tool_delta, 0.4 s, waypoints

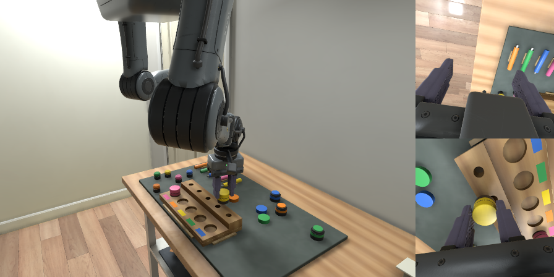R 45 422 734, -3 100 9, -96 0 -29, 35. L -39 307 1232, 0 100 0, 53 0 -85, 94. Base. Camera 527, 0 32 95, 100 1 0

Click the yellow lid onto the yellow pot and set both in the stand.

R470581510500499500465 L500500500 B500500500
